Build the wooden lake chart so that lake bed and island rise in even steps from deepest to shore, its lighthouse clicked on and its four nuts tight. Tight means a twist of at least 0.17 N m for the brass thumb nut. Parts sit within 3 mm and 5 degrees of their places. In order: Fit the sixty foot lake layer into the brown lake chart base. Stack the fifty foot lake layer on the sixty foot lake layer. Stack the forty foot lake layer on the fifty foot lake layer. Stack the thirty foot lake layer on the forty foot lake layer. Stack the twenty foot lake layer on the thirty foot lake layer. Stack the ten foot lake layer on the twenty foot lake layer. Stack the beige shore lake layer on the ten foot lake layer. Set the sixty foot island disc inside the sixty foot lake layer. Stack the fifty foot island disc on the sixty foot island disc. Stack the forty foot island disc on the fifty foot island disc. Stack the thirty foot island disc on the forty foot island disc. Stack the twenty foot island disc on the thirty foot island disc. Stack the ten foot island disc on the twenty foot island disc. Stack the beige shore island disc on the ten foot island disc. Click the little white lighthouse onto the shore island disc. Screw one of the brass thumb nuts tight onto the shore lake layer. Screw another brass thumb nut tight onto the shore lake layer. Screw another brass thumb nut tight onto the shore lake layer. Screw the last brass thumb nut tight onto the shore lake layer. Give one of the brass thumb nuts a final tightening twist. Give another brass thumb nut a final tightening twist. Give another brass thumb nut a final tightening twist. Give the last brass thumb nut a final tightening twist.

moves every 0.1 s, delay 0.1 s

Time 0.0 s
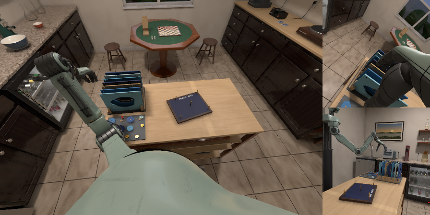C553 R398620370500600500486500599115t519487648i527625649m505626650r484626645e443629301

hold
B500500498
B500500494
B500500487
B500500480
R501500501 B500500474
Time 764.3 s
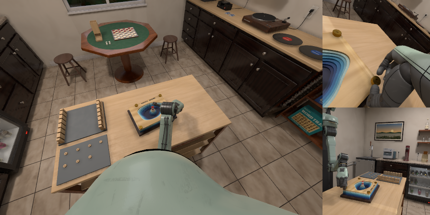C553 R521682372497600507555496583016t522531628i523581630m508553588r487548579e500664263

R501500501498466495500
R500500501499466495500
R500500501500466494500
R500500500501466492500
R499500500502466491500
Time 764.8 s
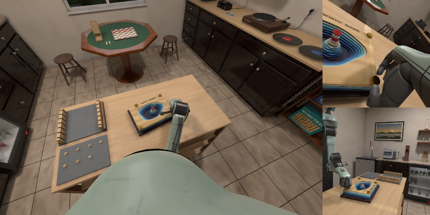C553 R521682373505600505492496600016t522531628i523581630m508552590r487548580e504663266

R499500500504465490500
R500500500506465490500
R500500500507465491500
R500500500507464492500
R499500500507464494500
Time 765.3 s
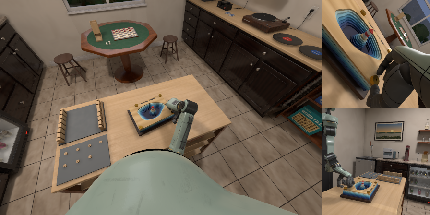C553 R521682373516596521431495573016t522531628i523581630m508552590r487548580e508662270

R500501500506464497500
R500502500503464499500
R500502501500465500500
R500502501498470500500
R500502500498478500500
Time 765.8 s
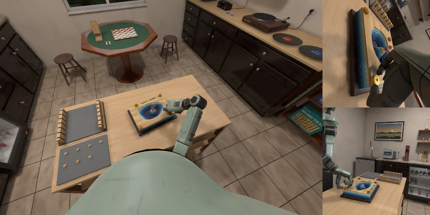C553 R520682374501593537401496512016t522531628i523581630m508552590r487548580e515657281

R499501500498487500500
R500500499498495500500
R500500499
hold
hold
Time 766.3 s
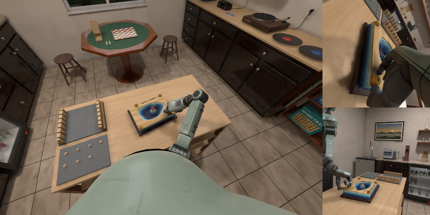C553 R520683374492594534401496489016t522531628i523581630m508552590r487548580e519653288

Rt500503500i500497500
R500500500500501500500t500505500i500495500
hold
R500500500500501500500i500495500
Rt501497500i500499500
R500500500500501500500t501500499i501498499m500500499r500500499
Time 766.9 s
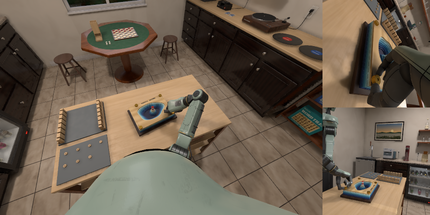C553 R520683374493594534401496491010t522535629i523577631m508552590r487548580e519653288

R500500500501505500500t501504498i501495497m500499496r500500496
R501500500502511500500i501494497
R501500500502521500500t500502499i500497499m500500496r500500496
R501500500501530500500m500500496r500500497
R500500499499535500500t500502499i500496499m500500496r500500497
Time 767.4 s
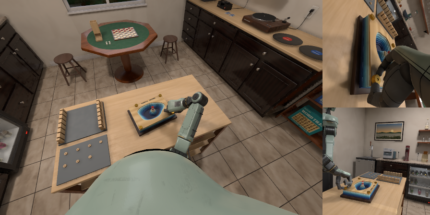C553 R520683374499593536400496509009t522536628i524575630m508552585r487548576e516656282

R500500500497536501500t500503499i501495498m500500496r500500497
R501500500495536503500t500504499i501494498m500500496r500501497
R501500500493536506500i501493498m500500496r500501497
R501500500493535508500t501505498r500501497
R501500500494534509500t501506498i501492497m500501498
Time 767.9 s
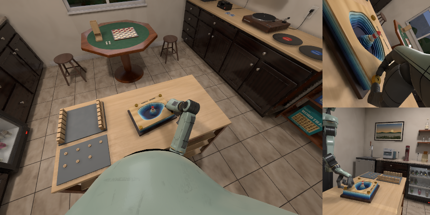C553 R521683373516596522429496570008t522536628i524575630m508552579r487549571e508662270

R501501500495534510500m500501498r500501498
R501501499496534510500m500502498r500502499
R501501499497534510500i501493497r500502499
R501501499499534509500
R501500499500534506500
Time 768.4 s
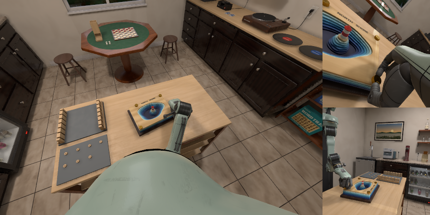C553 R521683373505600505487496599009t522536628i524575630m508554576r487551568e504663266

R500500499501533505500
R500501499502533505500
R500500499503533505500
R500500499504533506500
R500501499505532506500
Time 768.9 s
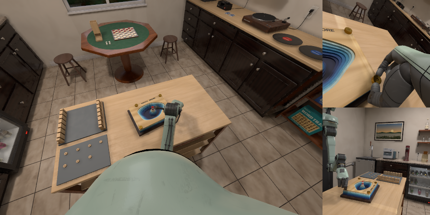C553 R521684372497600507549495587009t522536628i524575630m508554576r487552568e500664262

R499501499505532505500
R499501499505533504500
R499501499506534504500
R499500499505535502500
R499501500504536501500
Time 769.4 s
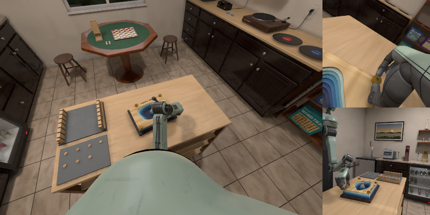C553 R521684372496598520591495540009t522536628i524575630m508554576r487552568e497663265

R499501501503536501500
R499500500502534500500
R499500501500526500500
R500500501499517500500
R500500500500508500500
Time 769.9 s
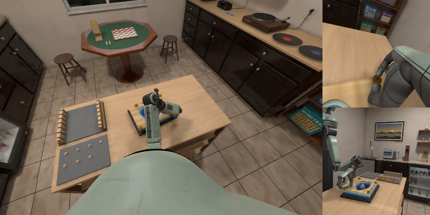C553 R521684372510597524598495479009t522536628i524575630m508554576r487552568e493659280

hold
hold
R501499500t502505498i501495498
R501498500500499500500t500502499i500498499
Rt500499500i500501500
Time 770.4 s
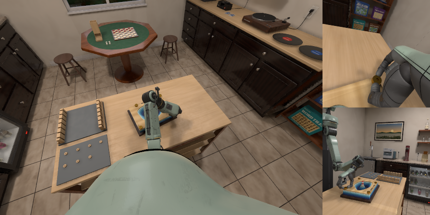C553 R521683372512597523596495472009t522536628i524575630m508554576r487552568e492658282

R500498500500498500500
R500498500500494500500t500499500i500501500
R500498500500489500500t500499500
R501499500499479501500t500497499i500503499
R501499500498469501500t500496499i500504499
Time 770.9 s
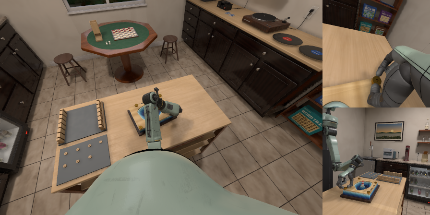C553 R520683372508597524599495486012t522534629i524577630m508554576r487552568e493659279

R501499500498465500500t500497500m500500501r500500501
R501500500497464499500t500500501i499502501m500499506r500498505
R501500500495464498500m500499507r500497508
R501500501495465497500m500500507r500497508
R501500501495466496500t501500500m500500507r500499506
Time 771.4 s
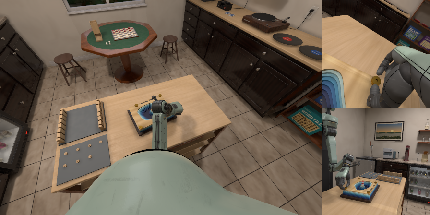C553 R520682372496599516587496550016t522532629i523581631m508553582r487549574e497663266

R500500501495467495500m500499506r500500504
R500500501496467494500m500499505
R500499501496466494500
R500499501497466495500
R501500501499466496500
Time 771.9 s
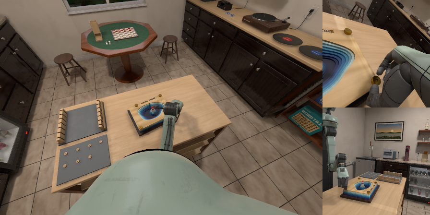C553 R521682372499600505538496592015t522532629i523581631m508552589r487549579e500664263

R501500501499466495500
R500500501500466493500r500500501
R499500500501466492500
R499500500502466491500
R500499500504465490500
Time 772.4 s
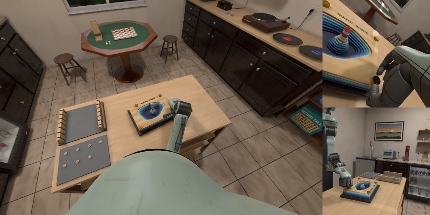C553 R521682373509599507474495596015t522532629i523581631m508552589r487549580e504663266

R500500500505465490500
R499500500507465490500
R499500500507464492500
R500500500507464494500
R501501500506464497500
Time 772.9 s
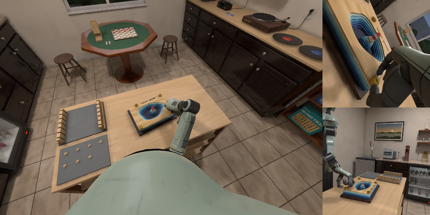C553 R521682374515595528418496558015t522532629i523581631m508552589r487549580e508661271

R500502500503464499500
R500502501501465499500
R500503501499469500500
R500502500497477500500
R500501500497486500500
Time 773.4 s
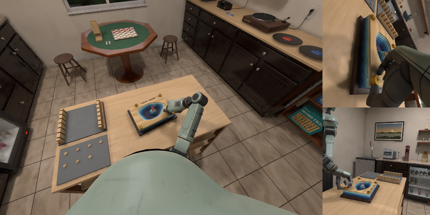C553 R520683374495593536400496498015t522532629i523581631m508552589r487549580e517655283

R500500500498494500500
hold
R500500500500500500500
hold
R500500500
Rt500503500i501497500
R500500500500501500500t500505500i501495500
Ri501495500
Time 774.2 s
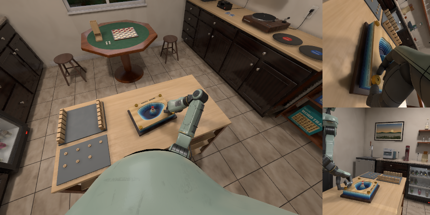C553 R520683374492594534401496489015t522532629i523580631m508552589r487549580e519653288

R499500499500501500500i500495500
Rt500502500i500496500
Rt500502500
R500500500500502500500t500498499i500499499
R501501500501507500500t500503498i501495498m500500498r500500498
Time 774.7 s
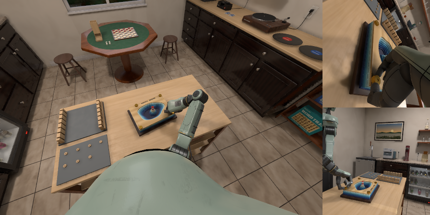C553 R520683374493594534401496490007t522536629i524574631m508552590r487549580e518653288

R501501500502514500500t500506497i501492497m500499496r500500496
R501500500502524500500t501508497i502491496
R501501500500532500500m500500496r500500496
R501501500498536500500m500500496r500500497
R501501499496537502500m500500496r500500497
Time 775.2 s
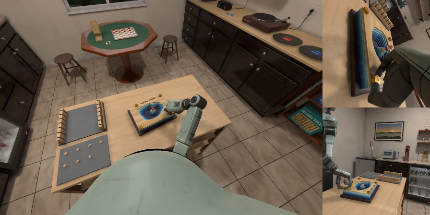C553 R520683374505593536403496525006t522537628i524573631m508552585r487549576e514658278

R501501499494537504500i501491496m500500496r500500497
R501501499493536506500
R501501499493535508500m500500496r500501497
R501501499494535509500
R500501498495534510500m500501497r500501497
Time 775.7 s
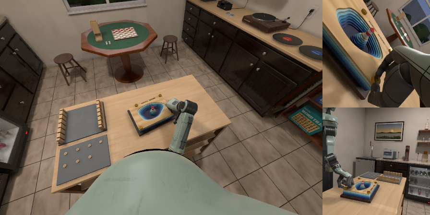C553 R521683373515598516442496581007t522537628i524574631m508552580r487549571e507662269

R501501498496534511500
R501501498498535510500m500502499r500501498
R500501498499535508500
R500501498500534506500
R500501498501533504500
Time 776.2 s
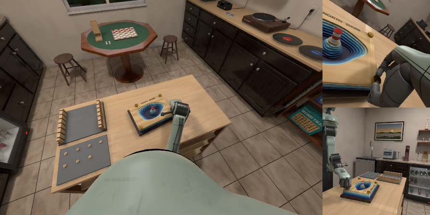C553 R521683372502600504504496600008t523537628i524574631m508554576r487551568e503663264

R499501498502533504500
R499501498503533506500
R499501498504533506500
R499501498504533506500
R499501499505533505500
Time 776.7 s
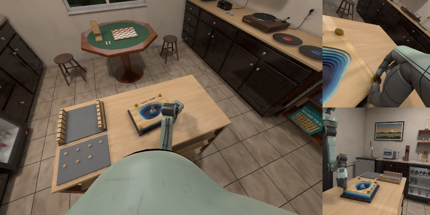C553 R521684372496599510562495578008t523537628i524574631m508554576r487551568e499664262

R498501499506534504500
R498501499505535503500
R498501499504535502500
R498500500504536501500
R498500500503536500500
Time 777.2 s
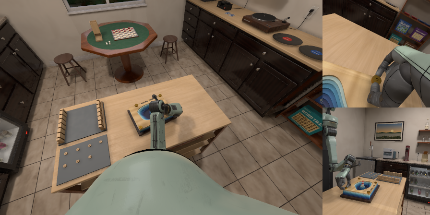C553 R521684372499597523597495523008t523536628i524574631m508554576r487551568e496663268

R498500500501532500500
R499500501500523500500
R499500501499514500500
R500500500499506500500
Rt500505498i501492496m500500499r500501499
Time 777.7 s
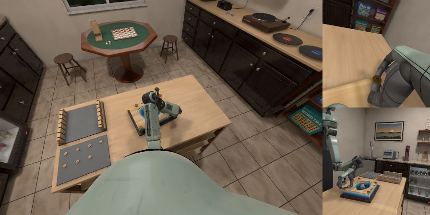C553 R521684372511597523596495473008t522536628i524574631m508554576r487551568e492658282

Rt500504499i501493497
Rt500503499i501494498r500501500
Rt500502500i501496499m500500501r500500501
R500499500t500501500i500499500m500500501
R500499500500499500500t500500499i500501500r500499500
R500498501
R500498500500497500500t500498500i500502500
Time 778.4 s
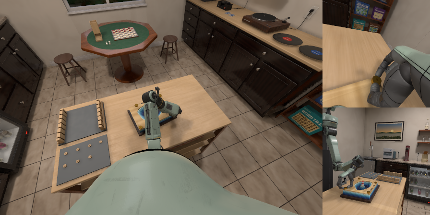C553 R521683372511597522596495473009t522536629i524574631m508554576r487552568e492658282

R500498500500493500500t500498500
R500499500500486500500t500495500i499504499
R500499500500476501500i499506499m500499505r500499505
R501499499498468500500t500498500i499505499m500500507r500497507
R502499499497464499500t500501500m500500507r500497508
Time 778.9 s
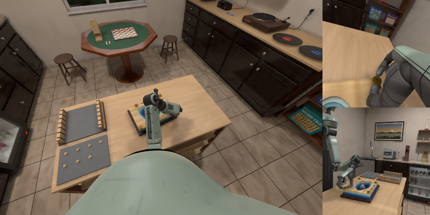C553 R520683372506597524600496495016t522531628i523579631m508554578r487551568e494660276

R502500500496464499500m500500507r500499507
R501500501495465498500i500499500m500499506r500500505
R501500501495465497500
R501500501495466496500
R501500501495466495500m500500501r500500501
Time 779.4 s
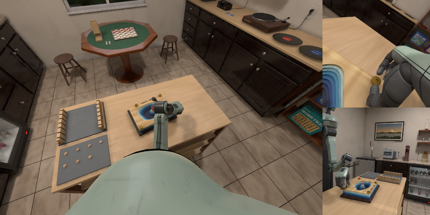C553 R521683372495599514581495559016t522532628i523581630m508553588r487548579e498664264

R500499501496466494500
R500499501497467494500
R500500501498467495500
R501500501499466495500
R501500501499466494500
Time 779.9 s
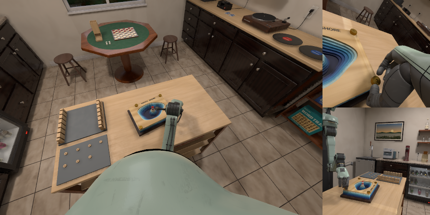C553 R521682372500600505528495596015t522532628i523581630m508553589r487548580e501664263

R500500500500466493500
R499500500501466492500
R499500500502466490500
R500500501504466490500
R500500500506465490500
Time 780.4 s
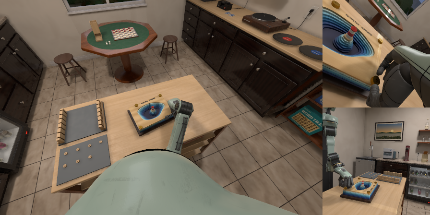C553 R521682373512599509463496593015t522532628i523581630m508553589r487548580e505663267

R500499500507464491500
R500500499507464493500
R500501500507464495500
R500501500505464497500
R500502500502465499500
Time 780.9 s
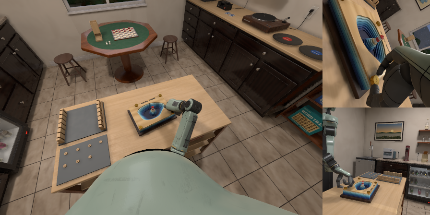C553 R521682374513594532412496548015t522532628i523581630m508553589r487548580e510661273

R500503501500465500500
R500502501498471500500
R500501500497480500500
R499501500498488500500
hold
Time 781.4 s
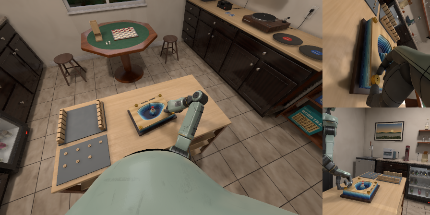C553 R520683374494594535400496493015t522532628i523581630m508553589r487548580e518653287

hold
hold
R500500500500501500500t500503500i501496500
R500500499500502500500t500505500i501495500
Ri501495500
